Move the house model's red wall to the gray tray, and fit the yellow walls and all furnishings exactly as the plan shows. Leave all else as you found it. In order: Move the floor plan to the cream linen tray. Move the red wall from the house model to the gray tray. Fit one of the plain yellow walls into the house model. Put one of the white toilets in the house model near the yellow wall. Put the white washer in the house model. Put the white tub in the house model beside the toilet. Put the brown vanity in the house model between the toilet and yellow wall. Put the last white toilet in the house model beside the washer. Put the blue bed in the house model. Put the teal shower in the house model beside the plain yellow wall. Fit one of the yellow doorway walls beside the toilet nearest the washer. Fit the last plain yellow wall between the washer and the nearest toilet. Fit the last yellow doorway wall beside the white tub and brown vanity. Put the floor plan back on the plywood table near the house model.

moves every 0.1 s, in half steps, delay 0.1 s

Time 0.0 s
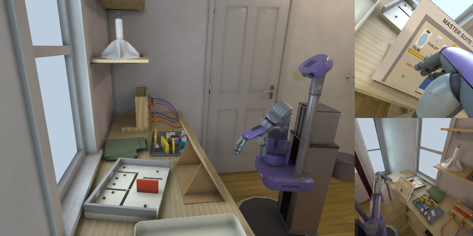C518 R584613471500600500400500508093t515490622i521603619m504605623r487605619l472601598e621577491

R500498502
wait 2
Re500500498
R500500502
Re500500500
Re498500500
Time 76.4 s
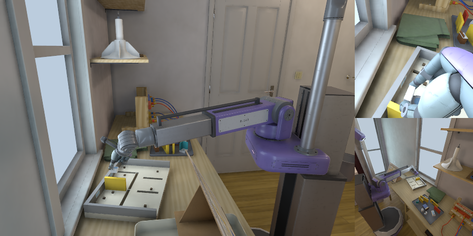C518 R426631465451587502507501600006t515529622i515565623m506534578r492530571l483531564e475586446

R469514434498508498500
R478510449498506500500
R490504473
R497500494498500500500
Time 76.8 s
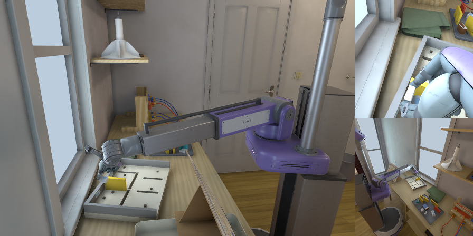C518 R421634454452588504512502599006t515529622i515565623m506534578r492530571l483531564e468589435

hold
hold
hold
R502522502502498502500
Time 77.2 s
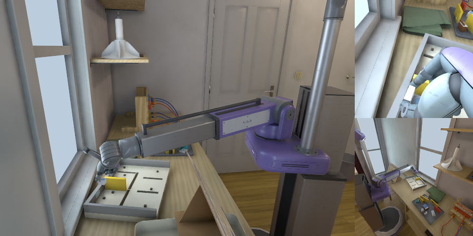C518 R421634454452588503511503599006t515529622i515565623m506534578r492530571l483531564e468589436

R503548504505496503500
R503564504504496501500
R502562502
R502550502
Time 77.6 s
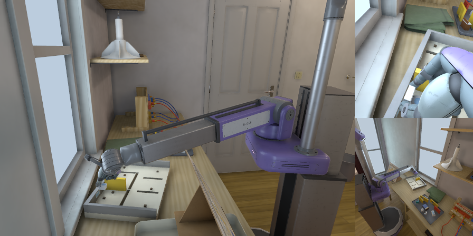C518 R421645454451587504509500600006t515529622i515565623m506534578r492530571l483531564e468600435

R502536502
R502516502
R502504502
hold
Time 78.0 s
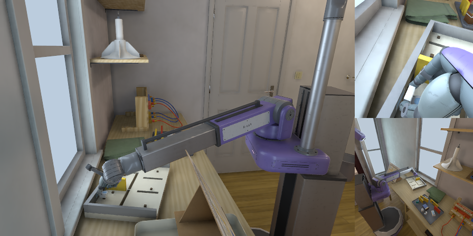C518 R421651454451587504509500600006t515529622i515565623m506534578r492530571l483531564e468604435

hold
R502500502502500502500
R504502501
R504504499
R502504500
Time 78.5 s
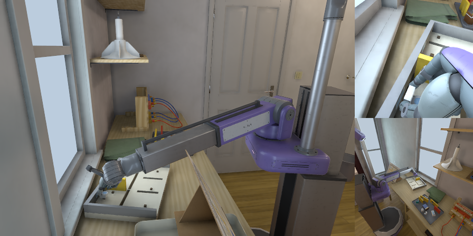C518 R421652454451587505509499600006t515529622i515565623m506534578r492530571l483531564e469605435

R500504502
R500504502
R502504502
R502504502
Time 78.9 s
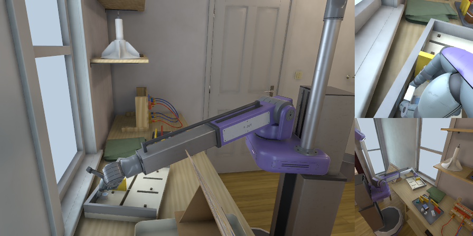C518 R421654454451587505509499600006t515529622i515565623m506534578r492530571l483531564e469607435

R502502502
R502500502
Rt499505498
hold
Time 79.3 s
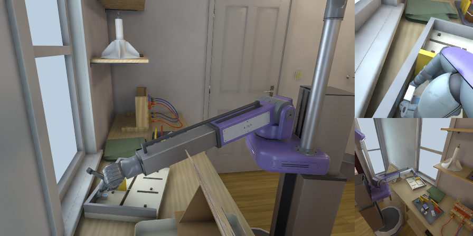C518 R421654454451587505509499600006t516529622i515565623m506534578r492530571l483531564e469607435

hold
Rt500502500i500498500r500500499
Rt501500500i500501500r500500499
Rt501499500r499500500
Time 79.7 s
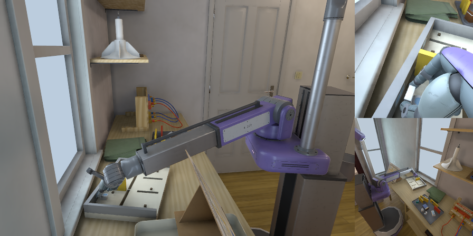C518 R421654454451587505509499600007t515528622i515566623m506534578r492530571l483531564e469607435

Ri500501500r499500500
Rt500499500i500501500r500500499
Rt500499500i500502500r501500500
Rt500495500i500505500
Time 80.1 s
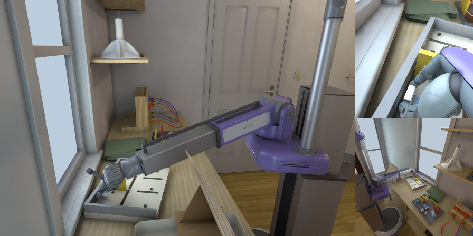C518 R421654454451587505509499600009t516527622i515567623m506534578r492530572l482531564e469607435

Rt500492500i500509500m500501503r500501503l500500502
hold
Rt500496500m500501503r499501503l500500502
Rm500501503r499501504l500501505
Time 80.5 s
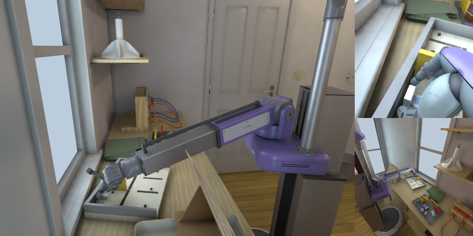C518 R421654454451587505509499600021t515519622i515576623m506535581r492531575l482531566e469607435

Rm500501503r499501503l500501502
Rm500501503l500501502
Rm500501503l500501502
hold
Rm500501502
Rl500500502
R502496502m500500501
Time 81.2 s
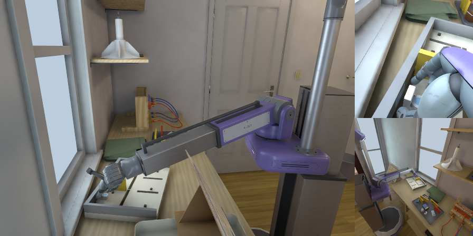C518 R421654454451587505509499600023t515519622i515576623m507537586r491532578l482532570e469607435

R502484502
R500468502
R500450502
R502442502
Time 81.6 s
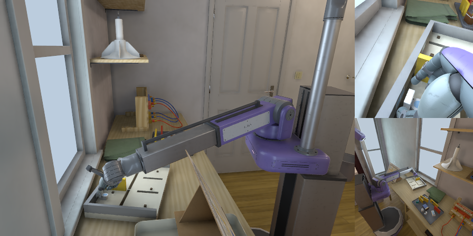C518 R421649454451587505509499600022t515519622i515576623m507536587r491532578l482532570e469602435

R502444502
R502452502
R502470502
hold
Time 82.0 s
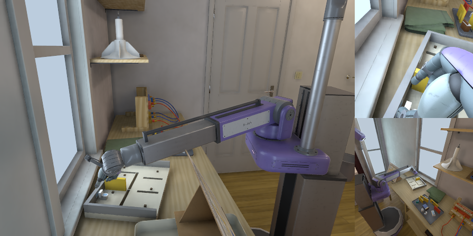C518 R421640454451587505509499600022t515519622i515576623m507536587r491532578l482532570e469595435

hold
hold
R517496530500500498500
R534494561499500496500
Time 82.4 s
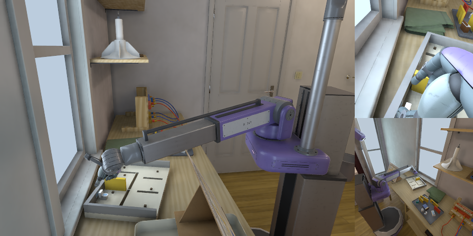C518 R422640456451587505509499600022t515519622i515576623m507536587r491532578l482532570e470594436

R549490587499500494500
R555490599499502494500
R559490602501502492500
R557490602501502492500
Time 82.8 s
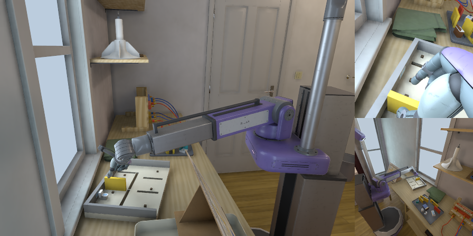C518 R433638475455589505510499600022t515519622i515576623m507536587r491532578l482532570e479592453

R557490604499502492500
R557492602499502492500
R559492604500502490500
R557494602500502490500
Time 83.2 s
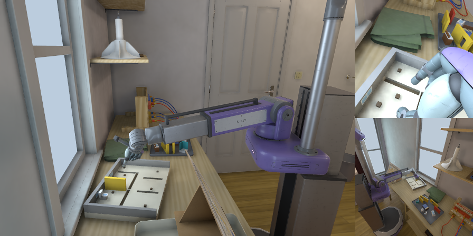C518 R444637496461592505510500599022t515519622i515576623m507536587r491532578l482532570e489589472

R557494602498502490500
R557496602498502490500
R557496604500502490500
R557496604500502490500
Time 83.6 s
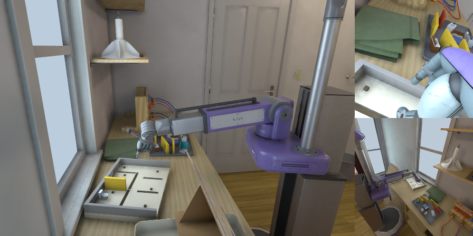C518 R456636517467594504511500599022t515519622i515576623m507536587r491532578l482532570e498587490

R555498602500502490500
R555498602500502490500
R557500602498502490500
R557500602498502490500
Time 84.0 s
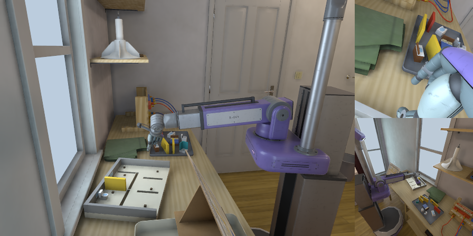C518 R468636538474597503512500599022t515519622i515576623m507536587r491532578l482532570e506586508

R557502602500502490500
R557502602500502490500
R557502602500502490500
R555504600500502490500
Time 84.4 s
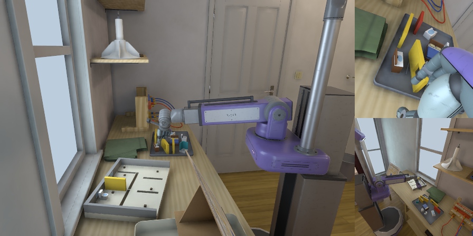C518 R480637559481598502513500599022t515519622i515576623m507536587r491532578l482532570e514585525

R555506600500502490500
R557506600498502490500
R557506602498502490500
R557506602500502490500
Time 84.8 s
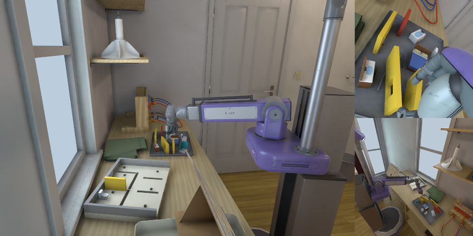C518 R491639580488599501514501599022t515519622i515576623m507536587r491532578l482532570e521586543

R555508602501500492500
R555510600501500492500
R555510600501502492500
R555508600501502492500
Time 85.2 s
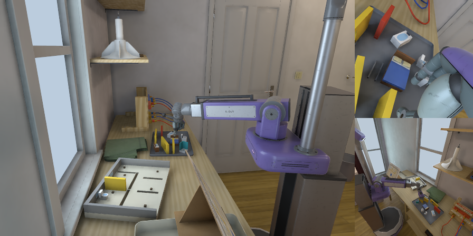C518 R503641601494600500514501599022t515519622i515576623m507536587r491532578l482532570e527587560

R555508599501502492500
R552508593501502494500
R543508578501502494500
R532506560
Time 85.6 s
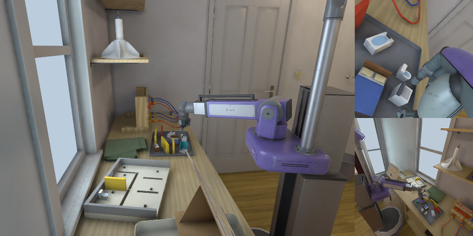C518 R514643620499600500515501599022t515519622i515576623m507536587r491532578l482532570e533589576

R518502534
hold
hold
hold
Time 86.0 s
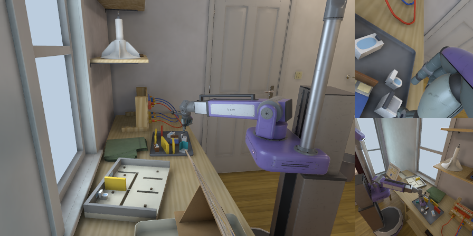C518 R516643624500600500516500599022t515519622i515576623m507536587r491532578l482532570e534589580

hold
hold
R500500498
hold
R500500498
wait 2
R500522500
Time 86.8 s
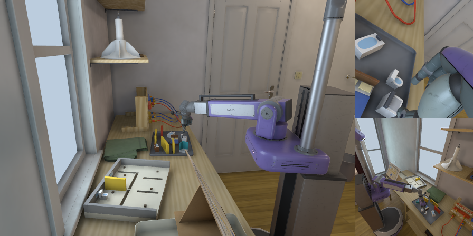C518 R516643624500600500516500599022t515519622i515576623m507536587r491532578l482532570e534589579

R502546500
R502560500500500498500
R502558500
R500546500
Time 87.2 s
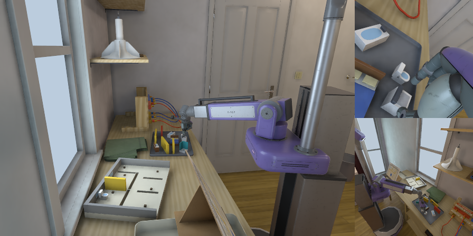C518 R516656624501600500516500599022t515519622i515576623m507536587r491532578l482532570e534598580

R502534500500502500500
R502518500
hold
hold
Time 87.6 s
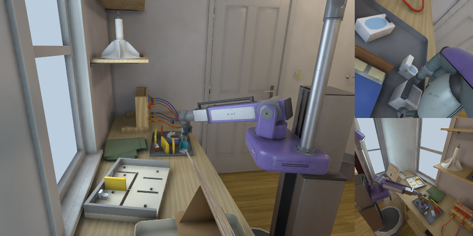C518 R516659624501600500516500599022t515519622i515576623m507536587r491532578l482532570e533602580

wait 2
Rt500501500i500499500
Rt500504500i500496500
hold
Rt500504500i500496500
Rt500504500i500497500
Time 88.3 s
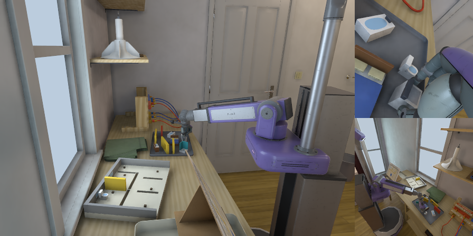C518 R516659624501600500516500599017t516523622i515572623m507536587r491532578l482532570e533602580

Ri500497500
Rt500504500i500497500
Ri500496500
Rt499500500i500499500
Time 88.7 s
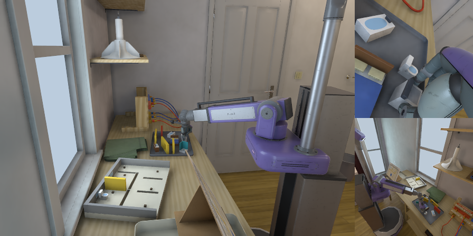C518 R516659624501600500516500599013t516526622i515570623m507536587r491532578l482532570e533602580

Rt500503499i500496499m500499498r500499497l501500498
Rt500504499m500498496r501499496l501500497
Rt500507499i500494499m500498496l502499497
Rm500498496r500499496l501500497
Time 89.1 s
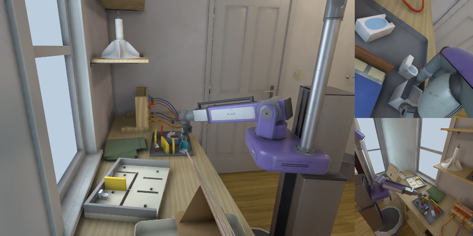C518 R516659624501600500516500599011t515526622i515569623m507535583r492531575l483531567e533602580

Rm500499496r500499496l501500497
Rr500499496
Rm500500497r500499496
R502488500
R502470500
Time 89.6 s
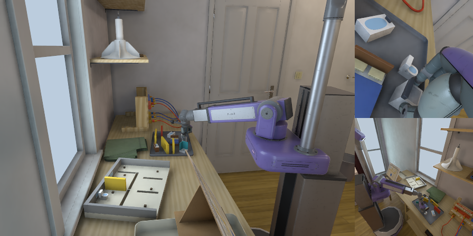C518 R516658624501600500516500599011t515526622i515569623m507534579r492530572l483531564e533602580

R500444500
R500420500
R500410500
R502416500
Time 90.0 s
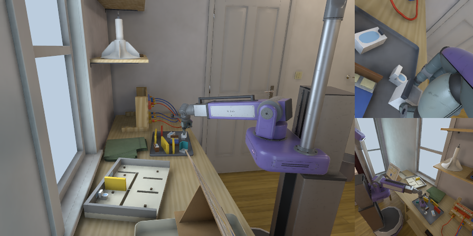C518 R516644624500600500516500599011t515526622i515569623m507534579r492530571l483531564e534590580

R502438500
hold
R500492500
hold
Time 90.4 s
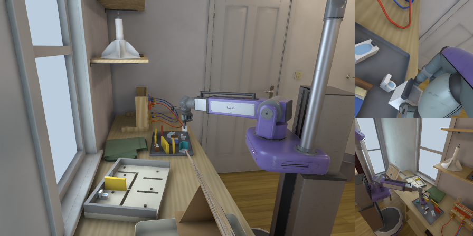C518 R516636624501600500516500599011t515526622i515569623m507534579r492530571l483531564e534583579

hold
R482496477
R462494452
R444492432500498500500
R437492423
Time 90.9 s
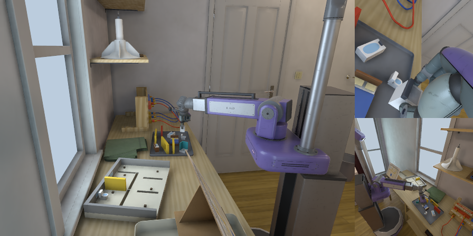C518 R509635615501600500516500599011t515526622i515569623m507534579r492530571l483531564e528583573

R434490418
R432490416
R432492418498498500500
R432492418
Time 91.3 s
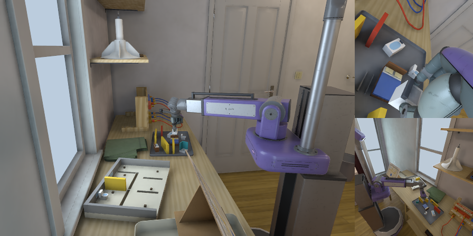C518 R493633596501600500515500599011t515526622i515569623m507534579r492530571l483531564e516581559

R434494418498498502500
R434496418498498502500
R432496418
R432498418498498500500
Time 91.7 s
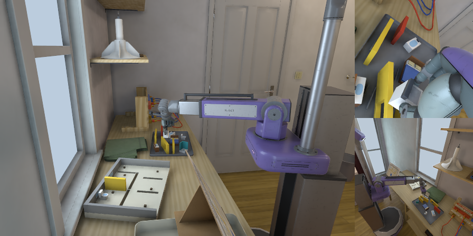C518 R479633579500600500514500599011t515526622i515569623m507534579r492530571l483531564e504581545

R432500416
R434502418498498500500
R432502416498498500500
R432504418
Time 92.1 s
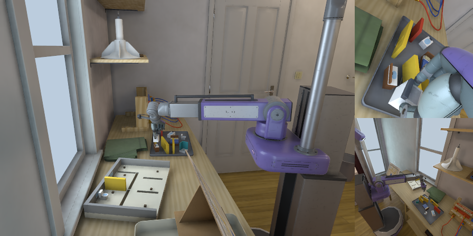C518 R465633561501600500513500599011t515526622i515569623m507534579r492530571l483531564e491581531

R432506418498498502500
R434508420
R434508418498496500500
R434510420
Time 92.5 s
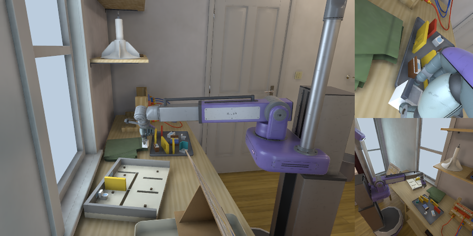C518 R451635544500600499511501599011t515526622i515569623m507534579r492530571l483531564e478583517

R434512418
R434512418
R437510421
R442510428500498502500
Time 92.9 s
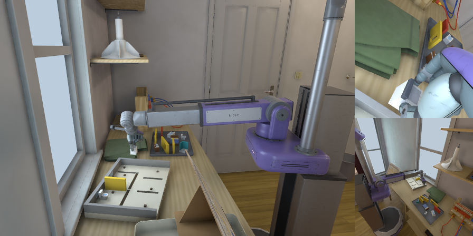C518 R437638527500600499511501599011t515526622i515569623m507534579r492530571l483531564e464585502

R452510441
R464506453498498500500
R480502475
hold
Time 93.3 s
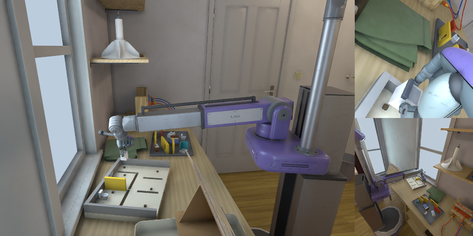C518 R430640519500600499510501600011t515526622i515569623m507534579r492530571l483531564e456587494

hold
hold
hold
hold
R505496505
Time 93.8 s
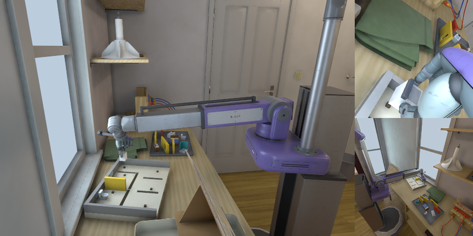C518 R430640519500600499510501600011t515526622i515569623m507534579r492530571l483531564e456587494

hold
hold
hold
R502524500
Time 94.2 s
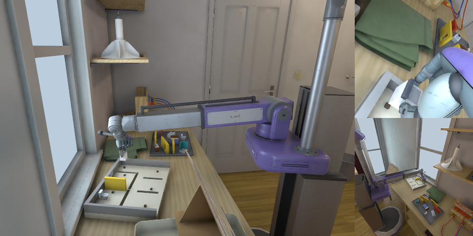C518 R430640520500600499510501600011t515526622i515569623m507534579r492530571l483531564e456587494

R502548500
R502554500
R502540502500500502500
R502522502
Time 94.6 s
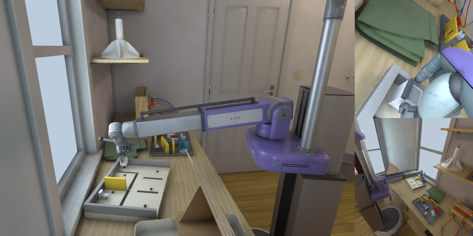C518 R430650519500600499510501600011t515526622i515569623m507534579r492530571l483531564e456595494

hold
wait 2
R502498502
R504500501
R504504501
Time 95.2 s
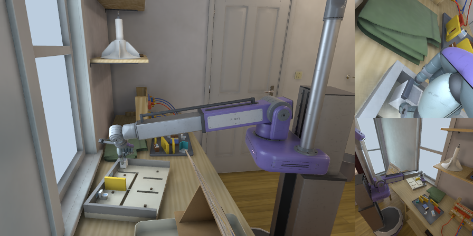C518 R430651519500600499510501600011t515526622i515569623m507534579r492530571l483531564e456596494

R502506502
R502504502
R502504502
R502504502
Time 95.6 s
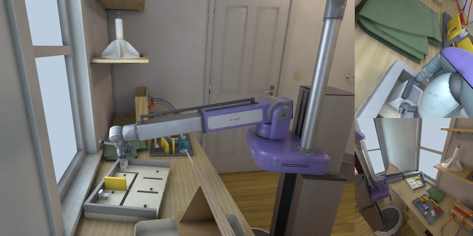C518 R430652519500600499510501600011t515526622i515569623m507534579r492530571l483531564e457598494

R502504500
R502504500
hold
hold
